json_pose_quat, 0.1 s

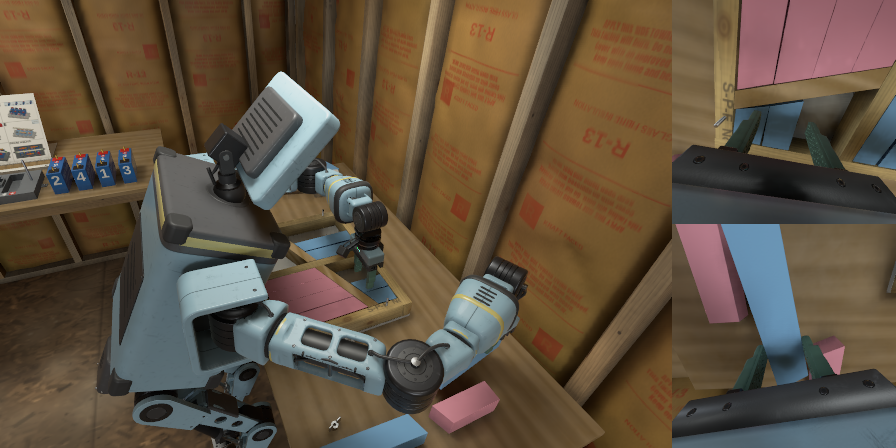R 599 -384 94, 0 0 -100, -18 98 0, 49. L 442 -82 91, 1 0 -100, 0 100 0, 63. Base. Camera 26 -748 843, 35 73 -59, 91 -41 4
{"right": {"position": [0.599, -0.384, 0.094], "rotation": [0.001, -0.088, 0.996, -0.001], "gripper": 0.049}, "left": {"position": [0.442, -0.082, 0.091], "rotation": [0.003, 0.000, 1.000, 0.001], "gripper": 0.063}, "base": [0.000, 0.000, 0.000]}

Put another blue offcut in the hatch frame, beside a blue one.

{"right": {"position": [0.599, -0.384, 0.128], "rotation": [0.000, -0.088, 0.996, -0.001], "gripper": 0.047}, "left": {"position": [0.441, -0.082, 0.099]}}
